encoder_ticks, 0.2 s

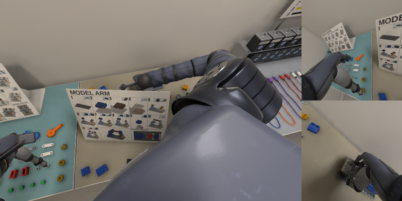R joints 23 58 -60 112 10 -70 90, 452 -311 34, 0 0 -100, 89 -45 0, 8, tips 17 31 107, 18 62 108, 7 45 62, -10 43 56, -22 42 51. L joints 17 25 -21 144 16 -115 36, 404 178 249, 0 0 -100, -100 0 0, 96, tips 15 12 123, 21 -106 124, 4 -106 125, -13 -107 122, -28 -104 102. Torso joints 834. Base. Head -46 62. Camera 95 -47 686, 33 -34 -88, -72 -69 0
2307,2709,1365,3326,2163,1248,3070,8,17,31,107,18,62,108,7,45,62,-10,43,56,-22,42,51,2247,2337,1807,3685,2234,742,2462,96,15,12,123,21,-106,124,4,-106,125,-13,-107,122,-28,-104,102,834,0,0,2048,1520,2751

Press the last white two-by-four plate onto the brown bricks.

2306,2709,1364,3319,2163,1257,3066,0,18,40,103,19,54,104,7,45,63,-10,44,56,-21,41,51,2246,2337,1807,3685,2234,742,2462,96,15,12,123,21,-106,124,4,-106,125,-13,-107,122,-28,-104,102,834,0,0,2048,1520,2751
